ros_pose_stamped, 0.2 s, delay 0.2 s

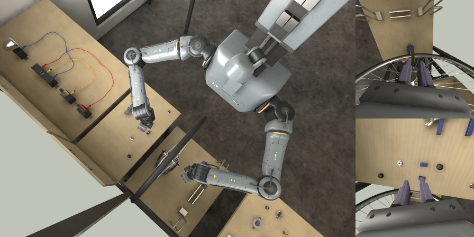R 450 -248 129, 16 -5 -99, -95 -27 -14, 27. L 498 143 179, 14 -4 -99, 95 -28 15, 21. Base. Camera 647 12 1458, -28 -10 -95, -66 74 11
right_pose: {position: {x: 0.4501, y: -0.2483, z: 0.1290}, orientation: {x: -0.794, y: 0.602, z: -0.082, w: 0.029}}
right_gripper: {position: 0.0274}
left_pose: {position: {x: 0.4985, y: 0.1426, z: 0.1786}, orientation: {x: 0.799, y: 0.597, z: 0.045, w: 0.059}}
left_gripper: {position: 0.0208}
base: {forward: 0.0000, left: 0.0000, turn_left: 0.000}

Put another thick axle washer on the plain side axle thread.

right_pose: {position: {x: 0.4365, y: -0.2349, z: 0.0894}, orientation: {x: -0.714, y: 0.700, z: 0.005, w: 0.014}}
left_pose: {position: {x: 0.4734, y: 0.1180, z: 0.1205}, orientation: {x: 0.711, y: 0.701, z: -0.035, w: 0.039}}
left_gripper: {position: 0.0000}
base: {forward: 0.0000, left: -0.0001, turn_left: 0.000}
